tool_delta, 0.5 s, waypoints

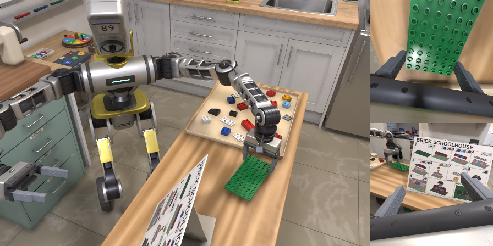R -330 605 519, 99 7 -10, -7 -33 -94, 110. L 270 787 783, 0 100 0, -81 0 58, 95. Base. Camera 818, 0 61 79, 100 -1 0

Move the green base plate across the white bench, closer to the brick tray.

R500500500 L503507503500500578490 B500500500
